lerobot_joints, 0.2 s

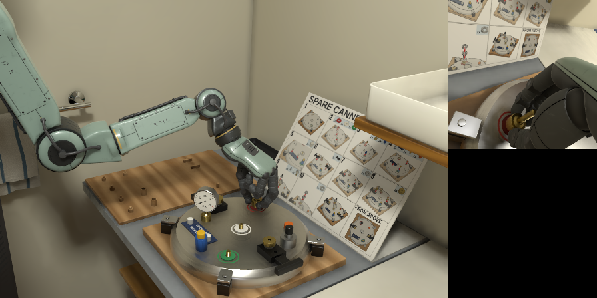R joints 59 15 90 -27 -80 47, 307 -539 81, 0 0 -100, -30 -95 0, 15, tips 20 39 148, 31 75 150, 8 71 149, -13 51 67. Torso joints 725. Base. Camera -766 -606 696, 90 13 -41, 15 -99 3
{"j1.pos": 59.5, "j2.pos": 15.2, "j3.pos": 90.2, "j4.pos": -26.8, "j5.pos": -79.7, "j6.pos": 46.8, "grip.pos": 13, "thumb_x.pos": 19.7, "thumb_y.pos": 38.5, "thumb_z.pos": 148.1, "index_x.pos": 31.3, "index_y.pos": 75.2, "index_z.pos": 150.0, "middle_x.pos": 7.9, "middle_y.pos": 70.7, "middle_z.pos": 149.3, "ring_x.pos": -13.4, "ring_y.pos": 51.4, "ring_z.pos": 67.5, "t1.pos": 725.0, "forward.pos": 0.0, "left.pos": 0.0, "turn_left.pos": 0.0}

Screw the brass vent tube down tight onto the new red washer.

{"j1.pos": 56.4, "j2.pos": 19.5, "j3.pos": 83.8, "j4.pos": -33.9, "j5.pos": -88.5, "j6.pos": 64.9, "grip.pos": 0, "thumb_x.pos": 22.1, "thumb_y.pos": 53.5, "thumb_z.pos": 143.4, "index_x.pos": 29.0, "index_y.pos": 63.1, "index_z.pos": 146.1, "middle_x.pos": 7.8, "middle_y.pos": 65.6, "middle_z.pos": 147.3, "ring_x.pos": -13.4, "ring_y.pos": 50.9, "ring_z.pos": 67.7, "t1.pos": 725.0, "forward.pos": -0.3, "left.pos": 0.0, "turn_left.pos": 0.0}
